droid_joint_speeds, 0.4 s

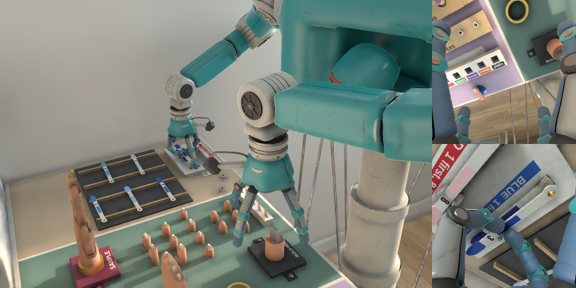R joints -49 48 16 112 51 -70 13, 78 -567 27, -2 -4 -100, 94 -34 -1, 5, tips 0 -9 112, 87 0 116, 0 9 112, -86 0 116. L joints 85 14 -81 94 -97 82 6, 350 -46 211, 0 0 -100, 0 -100 0, 126, tips 0 73 123, 73 0 123, 0 -73 123, -73 0 123. Torso joints 574. Base. Camera 817 310 666, -62 -62 -47, -69 72 -4

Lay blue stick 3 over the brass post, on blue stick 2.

[0.02, -0.01, -0.03, -0.03, -0.02, 0.02, -0.01, 1.00, 0.000, 0.000, 0.000, 0.000, 0.000, 0.000, 0.000, 0.000, 0.000, 0.000, 0.000, 0.000, 0.00, 0.00, 0.00, 0.00, 0.00, 0.00, 0.00, 0.00, 0.000, 0.000, 0.000, 0.000, 0.000, 0.000, 0.000, 0.000, 0.000, 0.000, 0.000, 0.000, 0.000, 0.000, 0.000, 0.000]
